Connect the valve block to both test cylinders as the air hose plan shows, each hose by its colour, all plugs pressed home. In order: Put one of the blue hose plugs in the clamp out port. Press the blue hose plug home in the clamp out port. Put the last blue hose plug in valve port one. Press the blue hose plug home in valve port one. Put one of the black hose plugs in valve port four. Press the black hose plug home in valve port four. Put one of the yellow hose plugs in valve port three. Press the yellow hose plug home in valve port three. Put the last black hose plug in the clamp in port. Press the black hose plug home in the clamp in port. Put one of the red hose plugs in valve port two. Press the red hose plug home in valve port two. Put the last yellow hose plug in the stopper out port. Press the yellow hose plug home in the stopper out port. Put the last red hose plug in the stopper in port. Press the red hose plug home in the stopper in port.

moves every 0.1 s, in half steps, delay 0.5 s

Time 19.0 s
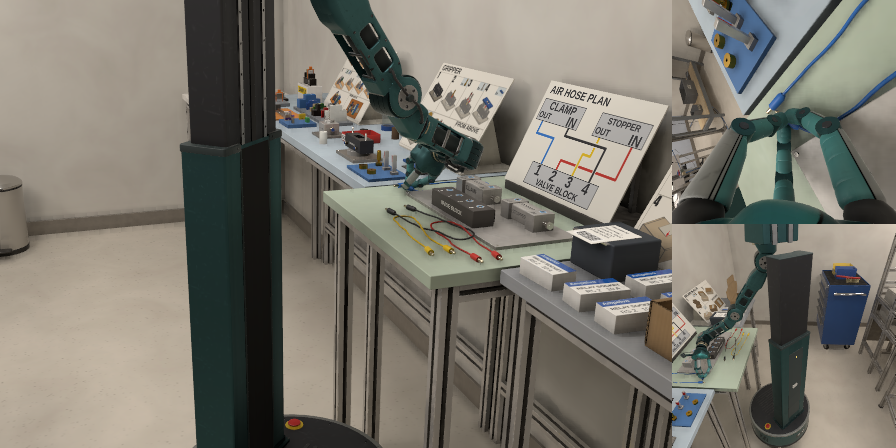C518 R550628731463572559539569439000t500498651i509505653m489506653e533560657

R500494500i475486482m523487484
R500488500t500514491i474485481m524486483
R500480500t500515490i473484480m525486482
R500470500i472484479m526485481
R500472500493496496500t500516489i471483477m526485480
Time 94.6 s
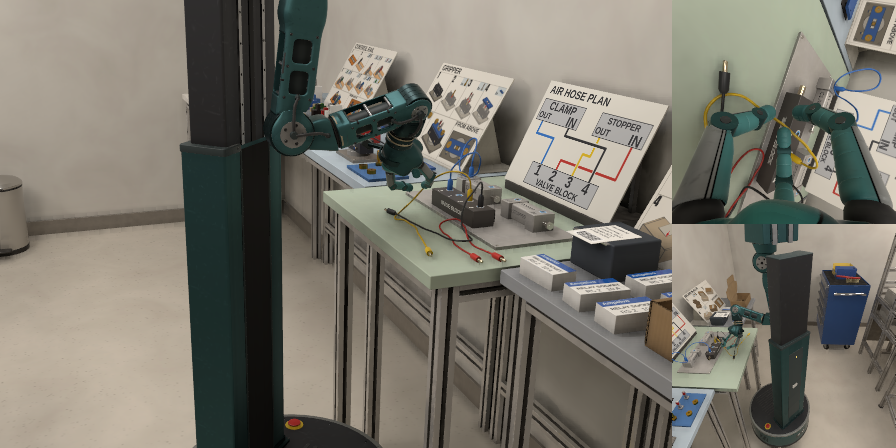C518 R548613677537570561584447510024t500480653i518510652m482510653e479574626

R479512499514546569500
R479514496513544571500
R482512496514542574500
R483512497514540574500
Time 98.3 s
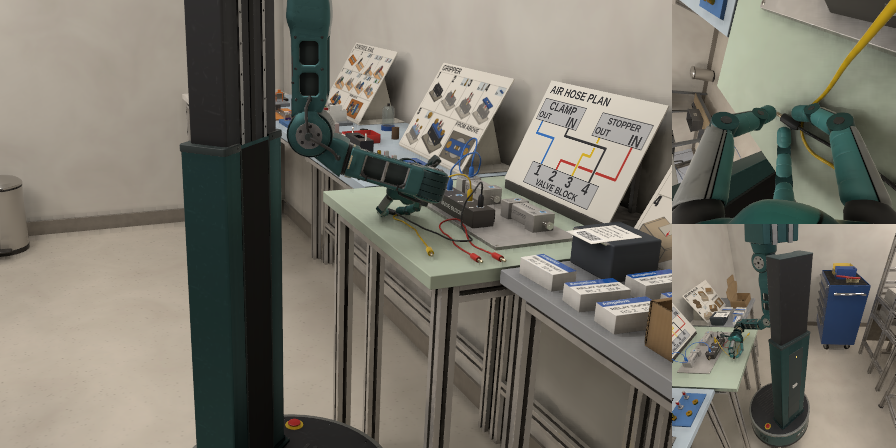C518 R535628678480569569520572434021t500481653i516509653m483510653e490575630

Rt500505500
Rt500505500
Rt500505500
Rt500505500
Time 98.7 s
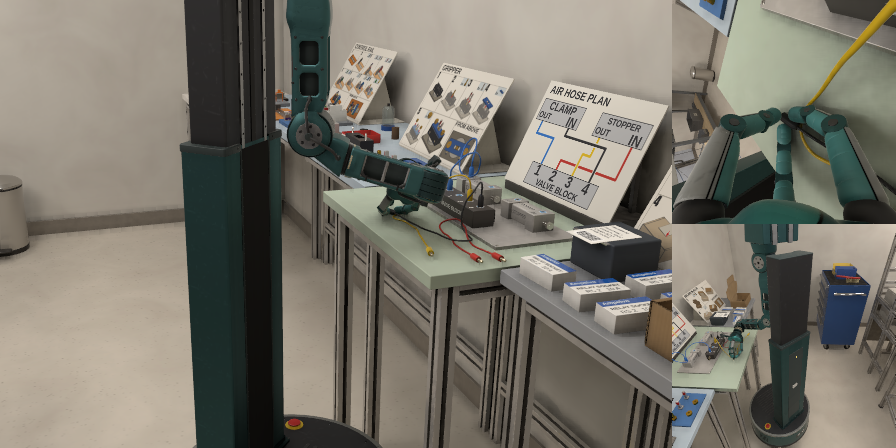C518 R535628678480569569520572434011t500488653i513507654m487508654e490575630

Rm501499499
Rt500506496i493496497m509495496
Rt500506496i492496497m509495496
R500502500
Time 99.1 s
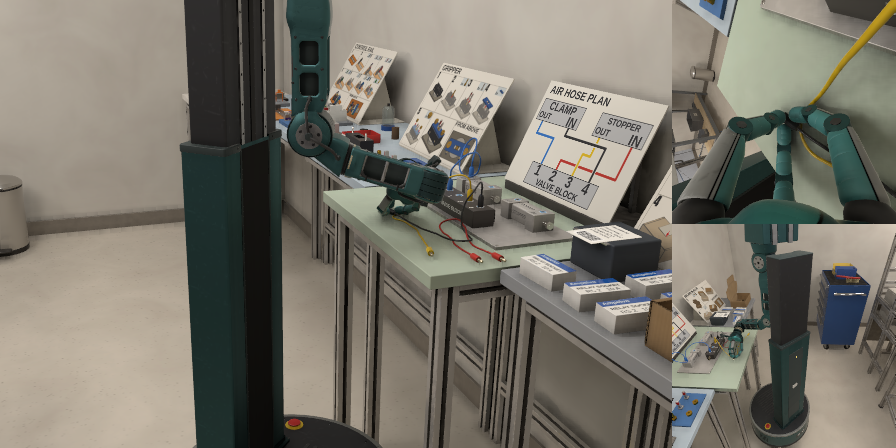C518 R535628678480569569520572434009t500494653i514508652m486508653e490575630

hold
hold
hold
hold
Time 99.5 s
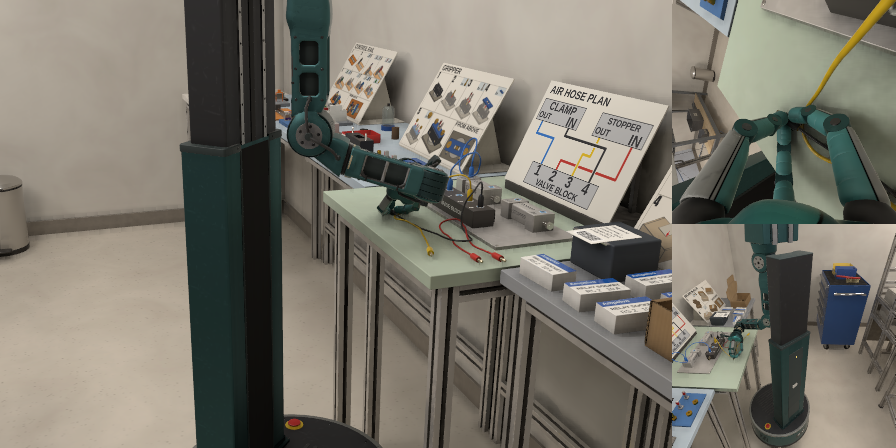C518 R535628678480569569520572434003t500497652i512507651m488507652e490575630

hold
R500500500
hold
hold
R500500500
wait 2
R500498500
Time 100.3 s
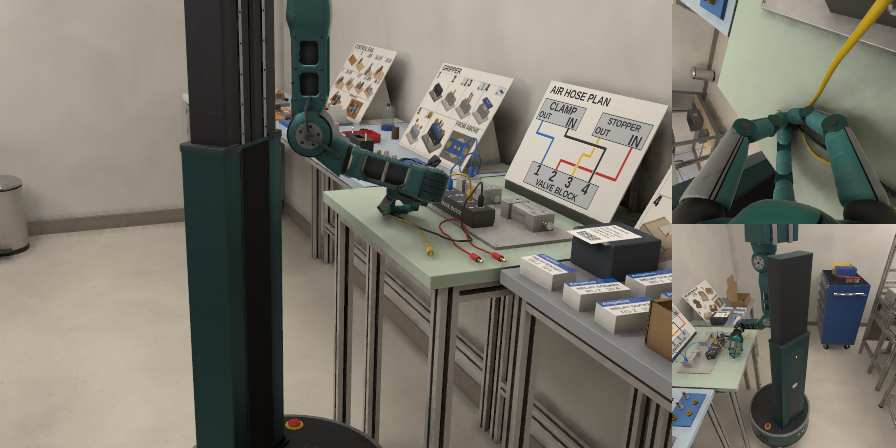C518 R535628678480569569520572434002t500498652i511506651m489506652e490575630

hold
Rm507496497
R500498500t500505497i494497497m508496496
Rt500506496i493496496m509495495
Rt500507496i492495495m510494494
Rt500507496i491495495m511494494
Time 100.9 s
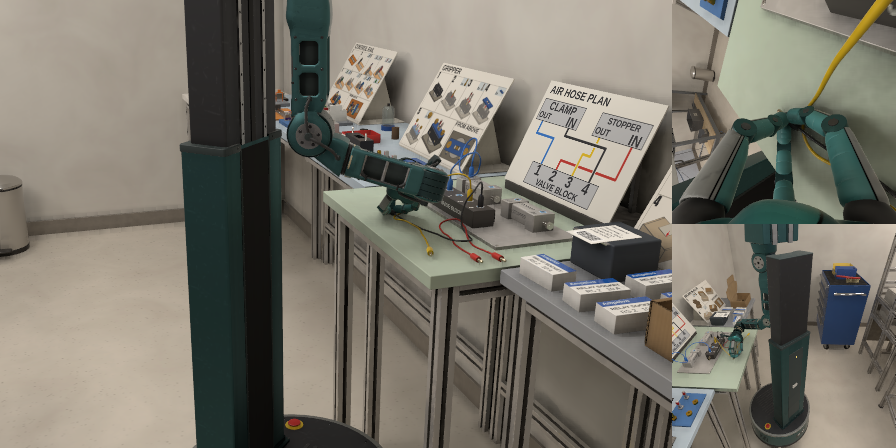C518 R535628678480569569520572434001t500498652i511506651m489506652e490575630

Rt500508496i490494494m512493493
Rt500509495i489493493m513493492
Ri488493493m514492492
R500498500t500510494i487492492m515491491
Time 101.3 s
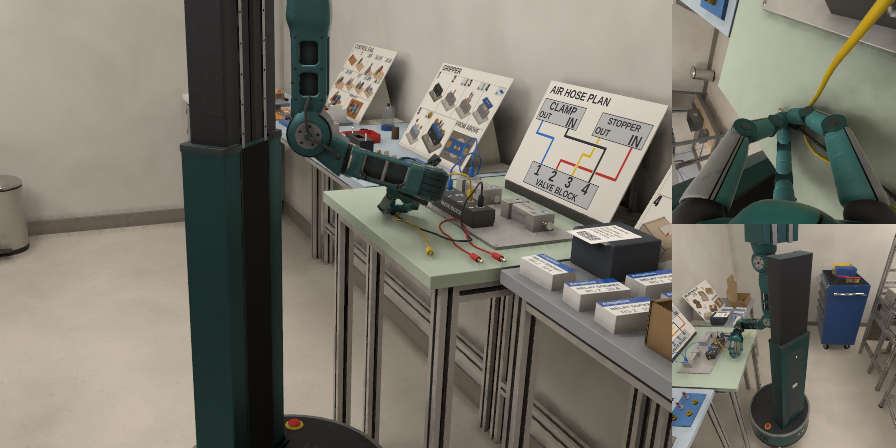C518 R535628678480569569520572434001t500498651i511506651m490506652e489575630

Ri486492491m516491490
Rt500511493i485491490m517490489
Rt500512492i484491489m518490488
Rt500513492i483490489m519489488
Rt500513492i482489488m520489487
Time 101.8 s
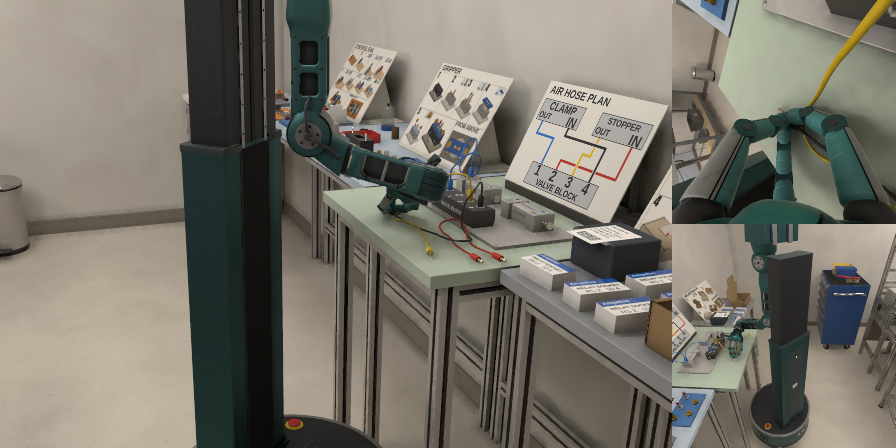C518 R535628678480569569520572434000t500499651i511506651m490506652e489575630

Rt500514491i481489487m521488486
Ri480488487m522487485
R500498500t500515490i479488485m523487484
R500494500i478487485m524486483
